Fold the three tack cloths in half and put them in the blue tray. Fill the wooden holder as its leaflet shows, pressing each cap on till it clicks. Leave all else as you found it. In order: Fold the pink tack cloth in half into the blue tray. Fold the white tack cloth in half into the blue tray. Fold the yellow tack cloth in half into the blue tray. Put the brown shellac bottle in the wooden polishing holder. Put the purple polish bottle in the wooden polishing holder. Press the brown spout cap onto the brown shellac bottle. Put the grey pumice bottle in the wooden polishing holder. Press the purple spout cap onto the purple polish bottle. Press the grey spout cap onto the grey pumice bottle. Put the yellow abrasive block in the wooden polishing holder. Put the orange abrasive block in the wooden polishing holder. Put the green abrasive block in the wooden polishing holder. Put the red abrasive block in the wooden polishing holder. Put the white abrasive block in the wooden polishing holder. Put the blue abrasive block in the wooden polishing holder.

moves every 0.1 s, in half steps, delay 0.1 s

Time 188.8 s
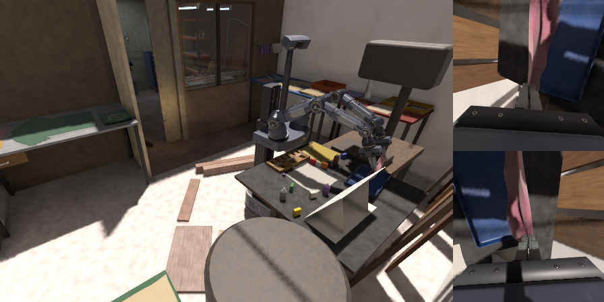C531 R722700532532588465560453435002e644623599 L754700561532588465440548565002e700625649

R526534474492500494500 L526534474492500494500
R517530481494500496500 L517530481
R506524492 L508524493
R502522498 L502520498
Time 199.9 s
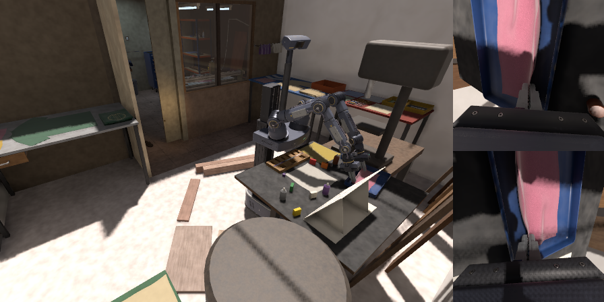C531 R709737547532588465560452436002e649627601 L741737576532588465441548565002e693629644

hold
R498498502
R498498502500500500510 L500498502500500500510
R498496502500500500507 L500498502500500500507
R500496502500500500516 L500496500500500500516
R500496502
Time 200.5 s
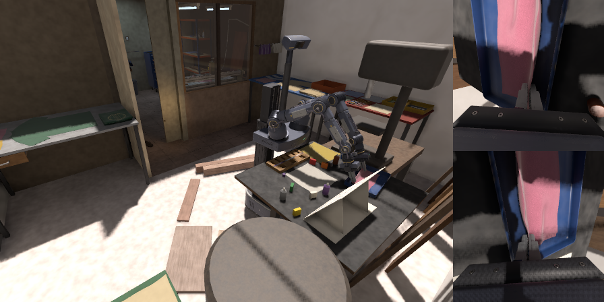C531 R708737547532588465560452436011e649626601 L741737576532588465441548565012e693629644

R500496502 L498496502
R498494502 L498494504
R498494504 L498494504
R498494504 L498494504
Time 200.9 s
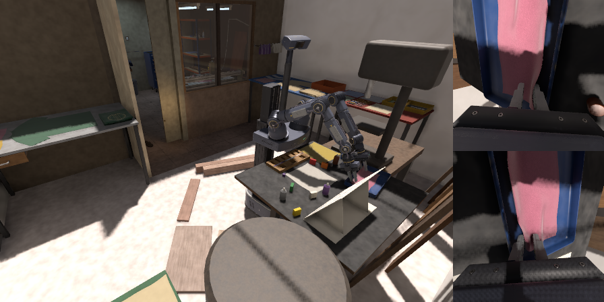C531 R708736547532588465560452436018e649626601 L741736577532588465441548565018e693628644

R494490506 L494490506
R489480509 L491478509
R489470513502500500500 L489470513502500502500
R489466515502500502500 L487468515
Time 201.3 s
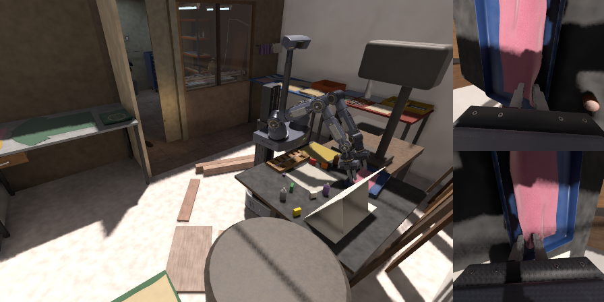C531 R707733549532588465560453435018e647622603 L739732578532588465440547565018e692625646

R487462515504500504500e487472513 L485464515504500502500
R485452519506500506500e481466515 L483452517506500504500
R481442519508500506504 L483442521508500506504
R481440521508500506500 L483440521507500508500
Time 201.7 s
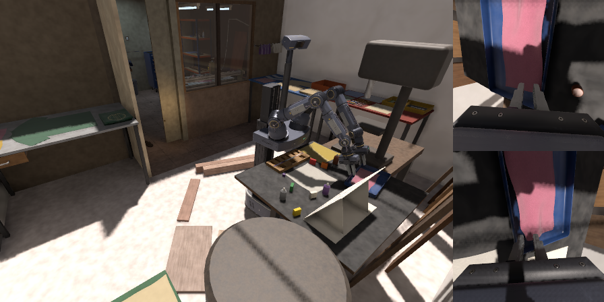C531 R704725552529590468561457434018e644617605 L736724581530590468439544566018e691619650

R485454517506500506500 L485454517506500506500
R493474510 L491476509
hold
L500498500
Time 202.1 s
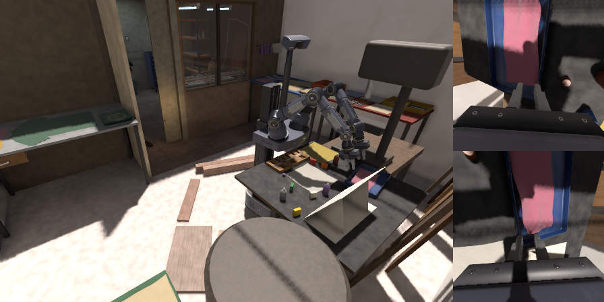C531 R702717554526592471563461433022e639611607 L734717583526592471438539568022e691613655

hold
hold
hold
R470470498506502504505 L470470498508500506505
R440440494513502511511 L440442494513500511511
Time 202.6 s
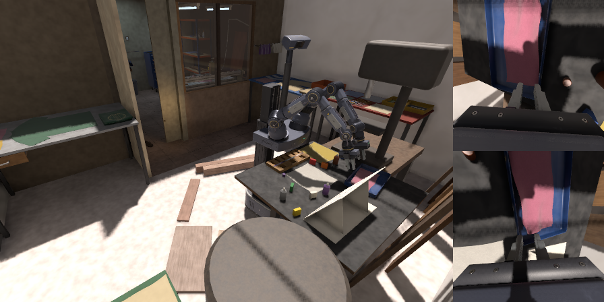C531 R702717554526592471563461433022e637610606 L734717584526592471438539568022e691612655

R424424491515500513500 L422422491515500513500
R422432493515500513516 L422430493515500513506e472484506
R416456495513502513500 L420456493513502513500e468492498
R406484498511504511504 L410486492511504511505
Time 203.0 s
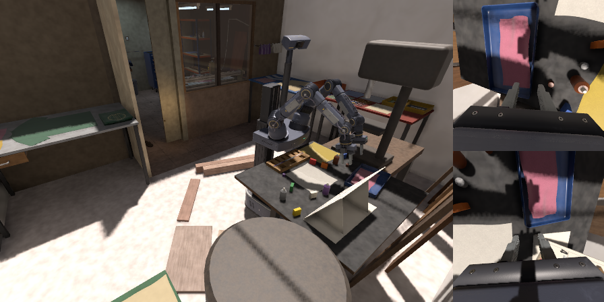C531 R688704552519596480565473429038e626604604 L721704582518596480435527571037e686608658

R402500502509506509500 L408502494509506509500
R402502502510506507505 L408502494508506506505
R404500502508506506500 L408500494508506506500
R402500502507506508505 L406500494510506507505
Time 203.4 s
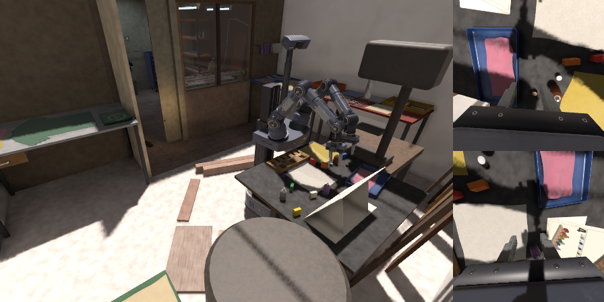C531 R666703552511599488563483424047e612598603 L699702580511599487436517575047e677608655

R402500502509506509500 L406502494509506509500
R402502502509506509505 L406502494507506508505
R402502502509506509500 L406502496508506506500
R404500504510506507505e466492506 L408498496510506507504
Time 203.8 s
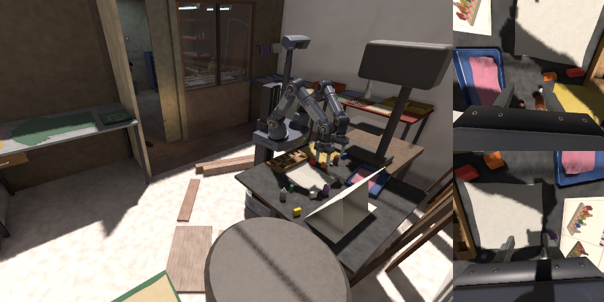C531 R648703552506600493561490421057e604596604 L682703578506600493439509579057e672610653

R404498502510506507500 L408500494509506509500
R410498502507506508500 L416500495507506508500
R444500503 L446500499
R478500505502502502500
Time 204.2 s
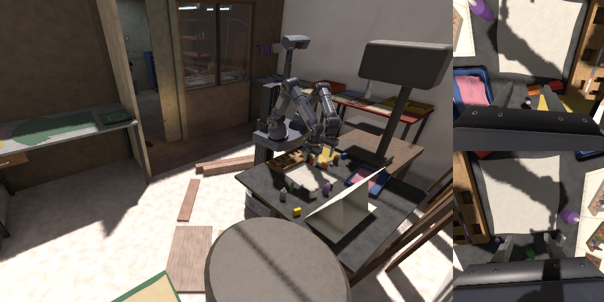C531 R628703551501600499558499419062e597595605 L663703576501600499442501581061e665613649

R500498504
hold
hold
hold
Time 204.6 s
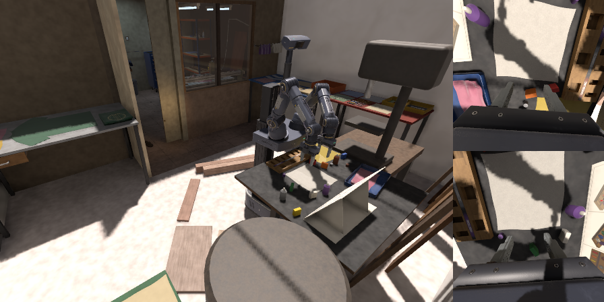C531 R625703552500600500557500418062e595595605 L661703576500600499442500582061e664614649

hold
R502498502
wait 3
R500532502 L500532502
R500566502 L498566500
R500584500 L498586500
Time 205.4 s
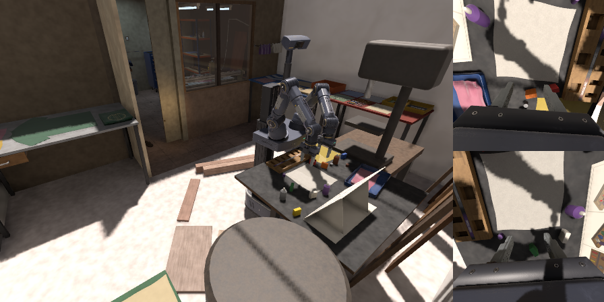C531 R625708552500600500557500418062e598597601 L660707576500600499442500582061e664616647

R498582500 L498582500e492540471
R498580502 L498580502e490542471
R498580502 L498582502
R500578500 L500580500
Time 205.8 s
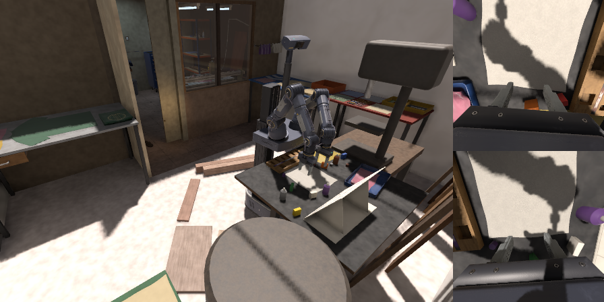C531 R625725551500600500557500418062e605605592 L660725576500600500442500582061e663625641

R500576500 L500578500
R500552502 L498552500500502500500
R500524502 L500524502
R500510504 L500510504
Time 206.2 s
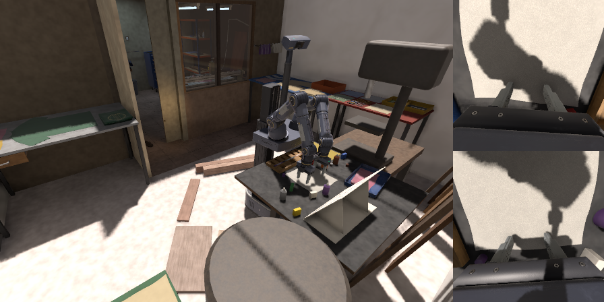C531 R625738551500600500557500418062e608611586 L660738575500600500443500582061e663631638

R500508502 L500508504
R500508502 L500508502
R500508502 L500508502
L500506502
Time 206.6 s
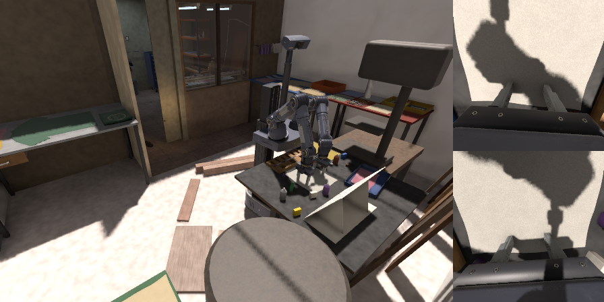C531 R625741551500600500557500418062e608613585 L660741575500600500443500582061e663633637

hold
hold
R500502502500500500490 L500502502500500500490
hold
hold
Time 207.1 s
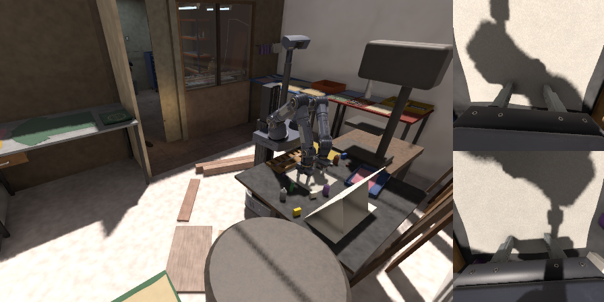C531 R625741551500600500557500418062e609613584 L660741575500600500443500582061e663633637

hold
hold
R500502502500500500497
R500502502500500500490 L500502504500500500490
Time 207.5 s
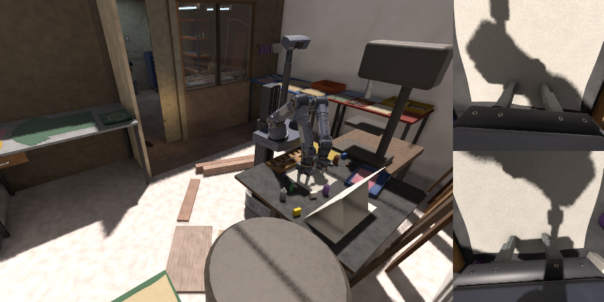C531 R625741551500600500557500418051e609613584 L660741575500600500443500582052e663633637

R500502504500500500490
L500502504500500500497
hold
R500502504500500500490 L500502502500500500490
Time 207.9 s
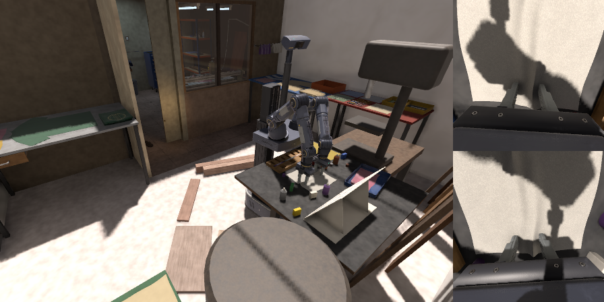C531 R625741551500600500557500418042e609613584 L660741575500600500443500582041e663633637

hold
R500502502500500500497
hold
R500502502500500500490 L500502504500500500490
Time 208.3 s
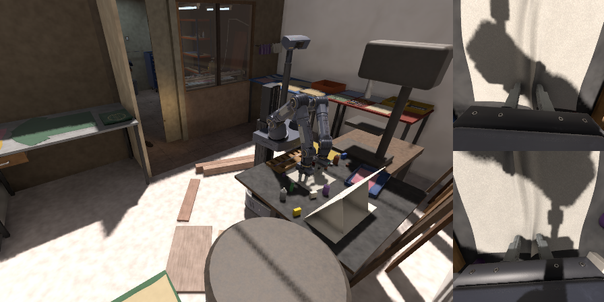C531 R625741551500600500557500418031e609613584 L660741575500600500443500582031e663633637

hold
R500502502500500500497 L500502504500500500497
hold
R500502504500500500490 L500502504500500500490
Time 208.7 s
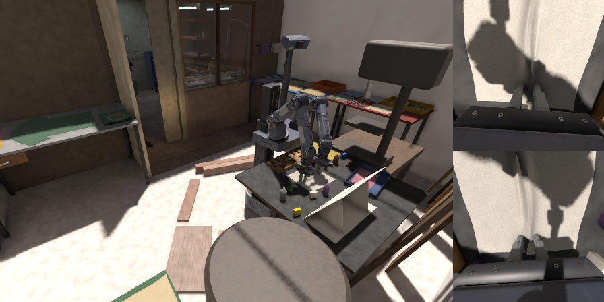C531 R625741551500600500557500418020e609613584 L660741575500600500443500582020e663633637

hold
L502502502
hold
R498502506500500500494 L502502502500500500494
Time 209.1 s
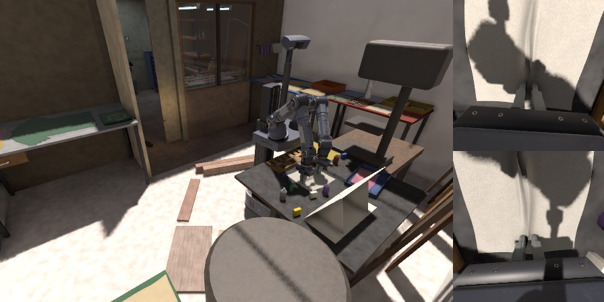C531 R625741551500600500557500418011e609613584 L660741575500600500443500582012e663633637

R498502506500500500494 L502502502500500500494
R498504506
hold
hold
R498504504502500502490
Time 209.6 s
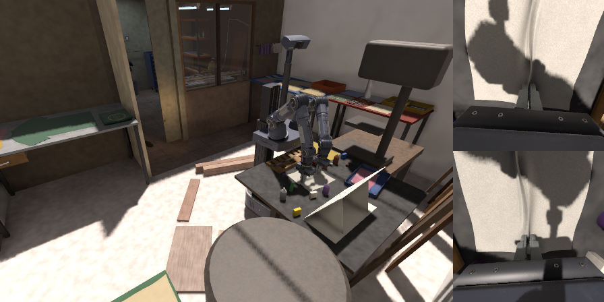C531 R625741551500600499557499418005e609613585 L659741576499600500443499582003e663633637

hold
hold
R498502504500500500500
hold
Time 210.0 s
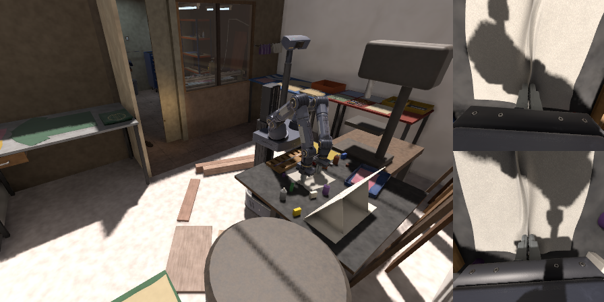C531 R625741551500600500557500418002e609613584 L659741576499600500443499582003e663633637

hold
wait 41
R498496504 L502494500
R498486504 L502486500
R500476504 L502476502
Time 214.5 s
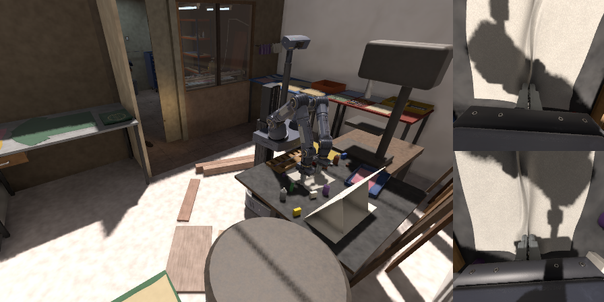C531 R625741551500600500557500418002e609613585 L660741575500600500443500582002e663633637

R500468504 L500468504
R500464504 L500462504
R500460502 L500462504
R500458502 L500458502
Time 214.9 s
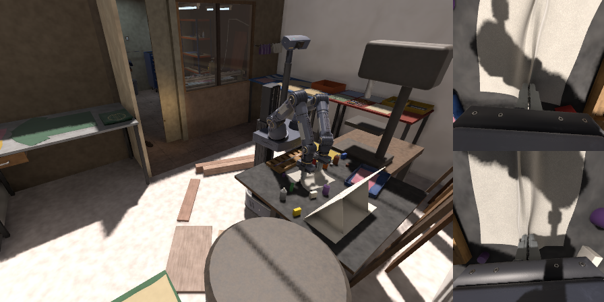C531 R625733551500600500557500418002e606608589 L660733575500600500443500582002e663628639

R502454502 L500456502
R500452502 L500452502
R500450504e490476525 L500452504
R500448502e490476525 L500448502
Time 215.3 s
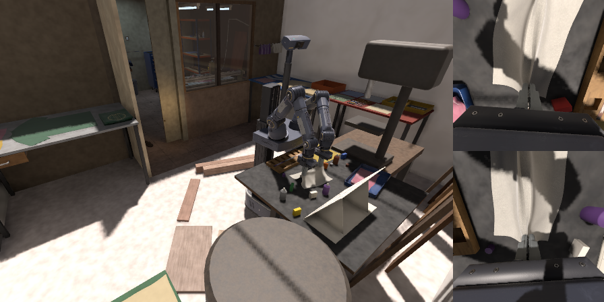C531 R625724551500600500557500418002e603603594 L660724575500600500443500582002e664623642

R502448502 L500448502
R500446502 L500444502
R500444504 L500444504
R500442502 L502442504
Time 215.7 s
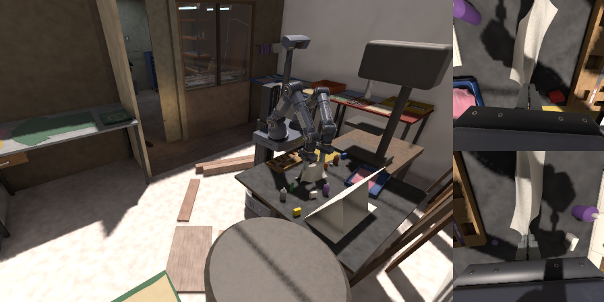C531 R625713551500600500557500418002e599598600 L660712575500600500443500582002e664618645

R500440502 L502440504e493480516
R502438502 L500438502e493482516
R500436502 L498436502
R500434504 L502436502
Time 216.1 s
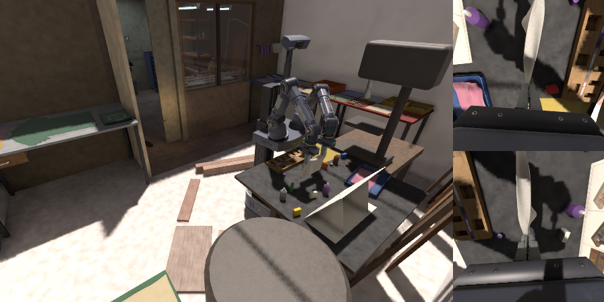C531 R625700551500600500557500418002e594594606 L660700575500600500443500582002e663614649

R500434504 L502434502
R502432502 L502432504
R500436502 L500434504
R500458504 L500458502
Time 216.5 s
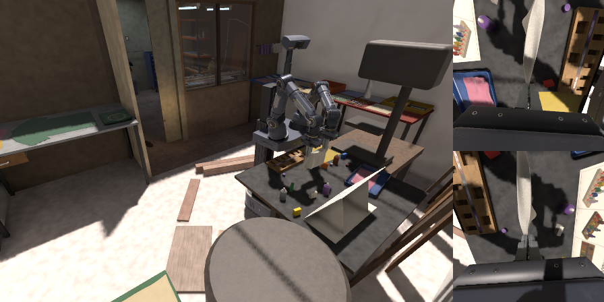C531 R625688551500600500557500418002e590592610 L660688576500600500443500582002e664611652

L500484502
hold
hold
hold
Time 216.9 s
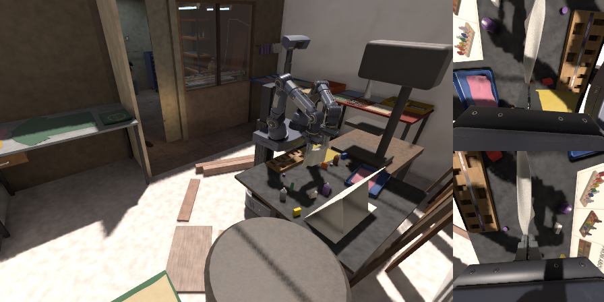C531 R625685551500600500557500418002e589591612 L660684575500600500443500582002e664610652

hold
hold
L500500504
hold
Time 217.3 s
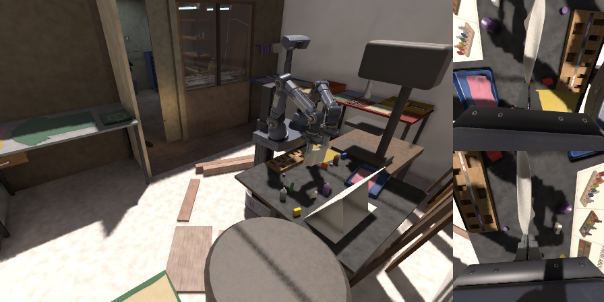C531 R625685551500600500557500418002e589591612 L660685575500600500443500582002e664610652

hold
hold
hold
hold
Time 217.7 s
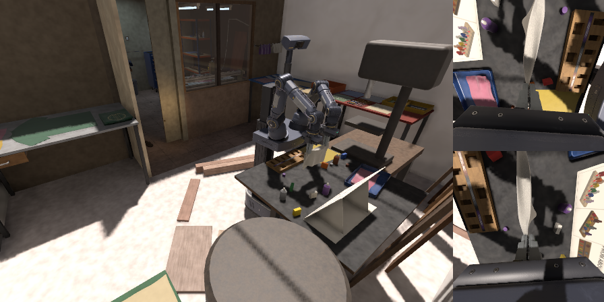C531 R625685551500600500557500418002e589591612 L660685576500600500443500582002e664610652

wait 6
R534500506498498498500 L532500508496498498500
R566500508496496496500 L563500514494496496500
R584500509494496496500 L581500517494496496500
R582500509494496496500 L579502515494496496500
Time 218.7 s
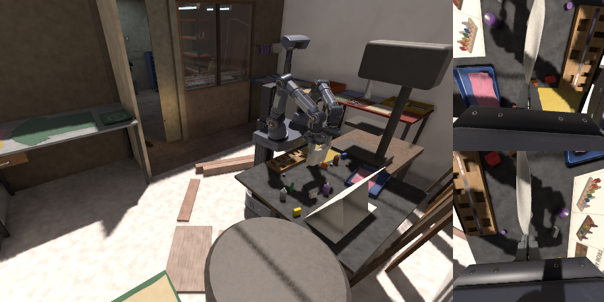C531 R634685552502600498559498419002e593592610 L668685577502600498441503581002e668607655

R580502509494496496500 L575502515494496496500
R577502511494496496500 L575502515496496496500
R579502511494496496500e546506497 L577502515496496496500
R579502511494496496500 L577502515494496496500
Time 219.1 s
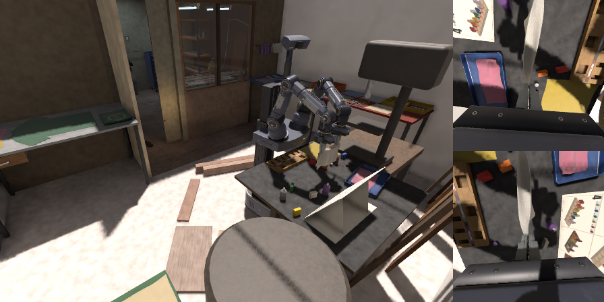C531 R650686553504600494561493421002e601593609 L684686579505600494439507579002e675605658

R582500509494496496500 L575502515494496496500
R582500509494496496500 L577502515494496496500e523496509
R582502509494496494500 L577502513494496496500
R579502511494496494500 L577500515494496496500
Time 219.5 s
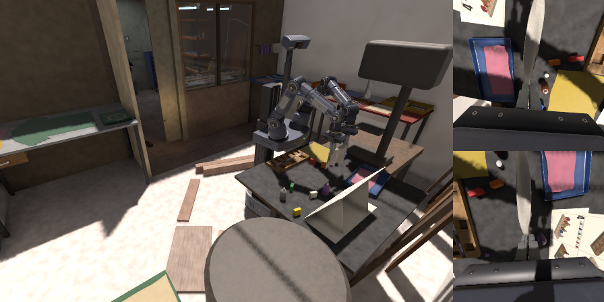C531 R665686555507599491563489423002e609595608 L698686581507599491438512577002e679604660

R581502511492496496500 L577500515494496494500
R581500511492496496500 L577502515494494494500
R580502509494496496500 L575502515494496496500
R578502509494496496500 L575500515494496496500
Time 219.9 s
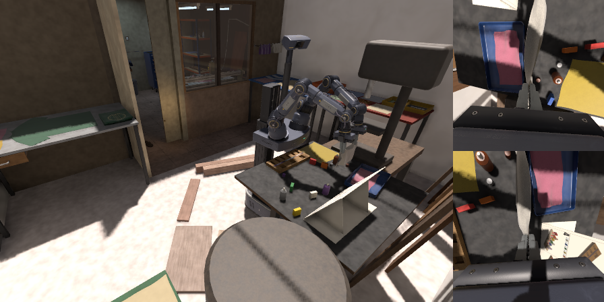C531 R682687556510599487564483425002e619598608 L715687584511599488436517575002e685604662

R580502509494496496500 L577500513494496496500
R578502505492496494500 L576504509494496494500
R571510478489496487500 L571510482487498489500
R563518452481498483500 L561518454481498483500
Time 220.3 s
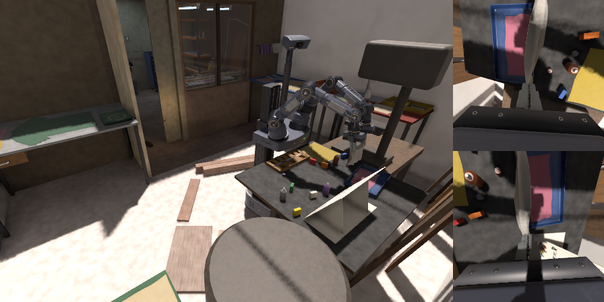C531 R699688558514598484566479428002e629603608 L731688586515598484434522572002e692605664

R558522435477500479500 L558522435477500479500
R556522433477500479500 L556522435477500479500
R554522435479500481500 L556522437479500481500
R556524437479500481500 L556524437479500483500
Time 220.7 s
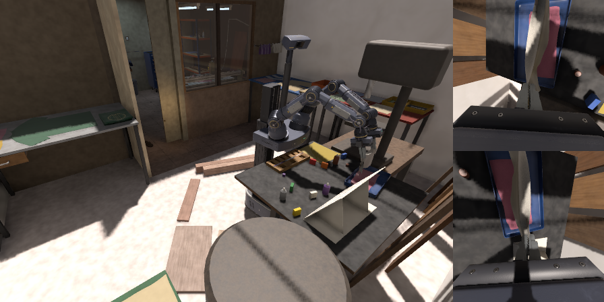C531 R712692546527592471562460433002e636610605 L744692575527592470438540567002e695611658

R554524437479500481500 L554524439481500483500
R552522441481500483500 L552522441481500483500
R545514447485500487500 L545516449485500487500
R539508454489500491500 L541508456489500491500
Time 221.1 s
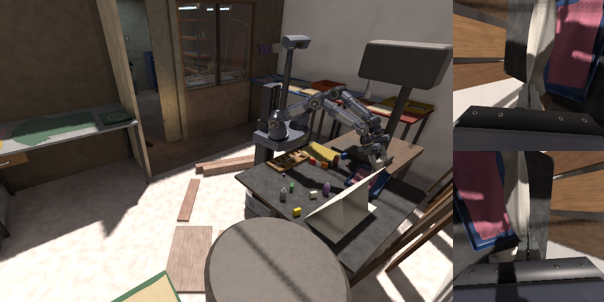C531 R724697533538583459556444439002e643619601 L755697562538583459444556561002e698621651

R535502458492500494500 L537502460492500494500
R537502460492500494500 L537502458492500494500
R539502458493500492500 L537502458492500494500
R534506462492500494500 L534504464492500494500
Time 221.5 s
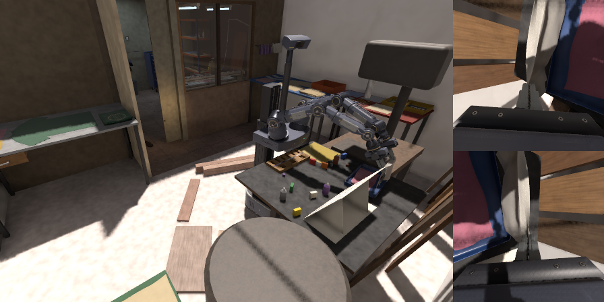C531 R734699522543577453553437443002e649634596 L765699551543577453447563557002e703636645

R520516475 L521516477
R506528492498500498500 L508530493498500498500
R498534502 L500534502
R498538502 L498536502
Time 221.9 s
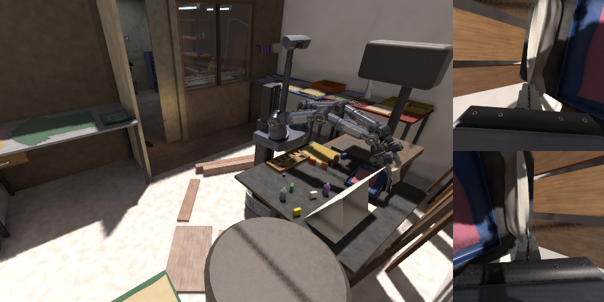C531 R738703518544575451551434445002e651641594 L769703547544575451449566555002e705644643

R498538502 L498538502
R500534500 L500536502
R500520502 L500520502
hold
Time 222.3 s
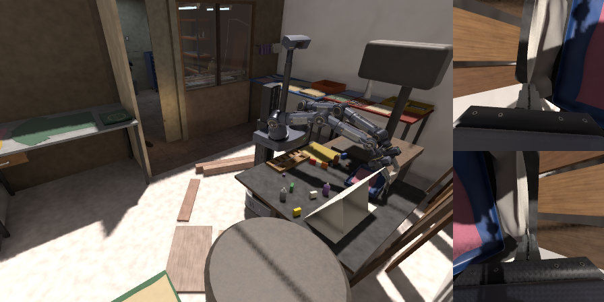C531 R738711517544575451551434445002e652645593 L769711546544575451449566555002e705648642

R498498504 L498498504
hold
hold
hold
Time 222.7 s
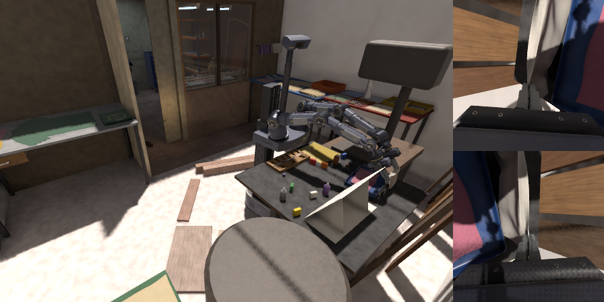C531 R738712518544575451551434445002e652645593 L770712546544575451449566555002e705649642

hold
hold
R496496502 L496498502
hold
